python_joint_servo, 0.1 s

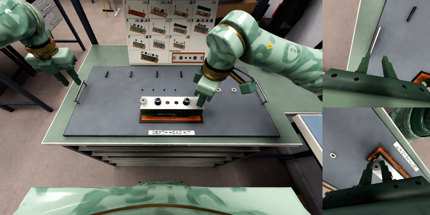R joints 86 38 -71 122 -144 132 156, 417 -139 105, 0 -1 -100, -85 53 0, 23. L joints 91 61 -75 103 127 -121 -90, 498 334 109, -1 1 -100, 13 -99 -1, 34. Torso joints 252. Base. Head 0 58. Camera 172 0 452, 53 0 -85, 0 -100 0
right.servo_j([1.494, 0.658, -1.245, 2.130, -2.514, 2.296, 2.716])
right.gripper.move(0.023)
left.servo_j([1.585, 1.062, -1.307, 1.803, 2.222, -2.104, -1.569])
left.gripper.move(0.034)
torso.move(0.252)
base.move(0.000, 0.000, 0.000)
head.move(0.000, 1.013)

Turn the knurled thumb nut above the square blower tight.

right.servo_j([1.450, 0.648, -1.196, 2.129, -2.566, 2.346, 2.814])
right.gripper.move(0.020)
left.servo_j([1.584, 1.062, -1.307, 1.802, 2.221, -2.103, -1.571])
head.move(-0.002, 1.010)
